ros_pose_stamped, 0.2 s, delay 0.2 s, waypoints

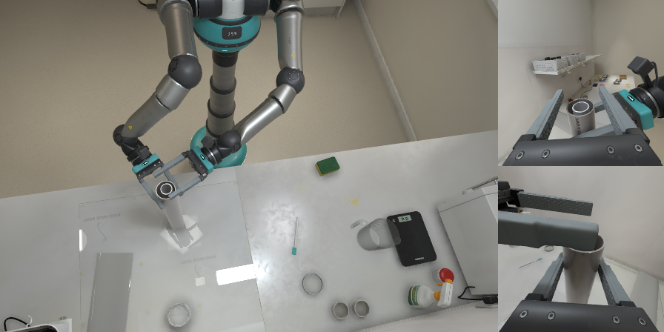R 580 -268 402, 84 45 -31, 47 -88 0, 56. L 561 -272 485, 45 -89 -3, -89 -45 -1, 67. Camera 883 -201 1392, -35 18 -92, 19 98 11
right_pose: {position: {x: 0.5801, y: -0.2679, z: 0.4023}, orientation: {x: -0.785, y: -0.197, z: -0.569, w: 0.145}}
right_gripper: {position: 0.0557}
left_pose: {position: {x: 0.5614, y: -0.2721, z: 0.4850}, orientation: {x: 0.607, y: -0.380, z: 0.596, w: 0.364}}
left_gripper: {position: 0.0673}

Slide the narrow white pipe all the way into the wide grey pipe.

right_pose: {position: {x: 0.5856, y: -0.2711, z: 0.4163}, orientation: {x: -0.781, y: -0.197, z: -0.575, w: 0.144}}
right_gripper: {position: 0.0458}
left_pose: {position: {x: 0.5317, y: -0.2155, z: 0.5150}, orientation: {x: 0.611, y: -0.379, z: 0.594, w: 0.360}}
left_gripper: {position: 0.0800}
